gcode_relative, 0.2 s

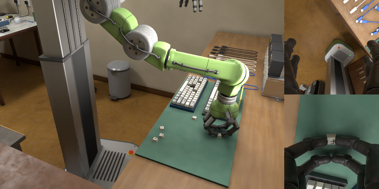R 575 -237 811, -1 5 -100, -99 -15 0, 11, tips 18 -14 130, 18 13 131, -18 6 131, -18 -9 131. L 424 476 1116, 0 0 -100, 56 -83 0, 126, tips 18 74 147, 18 -74 147, -18 -74 147, -18 74 147. Base. Camera 429 -938 1378, -17 84 -52, 98 20 0

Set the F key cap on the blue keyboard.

T1 G91 G1 X0.0 Y0.0 Z0.0 A0.0 B0.0 C0.0 S8.1
T1 M100 (thumb) 0.0 2.6 -0.5
T1 M100 (index) 0.0 -2.8 -1.5
T1 M100 (middle) 0.0 -1.2 -1.8
T1 M100 (ring) 0.0 -0.9 -1.4
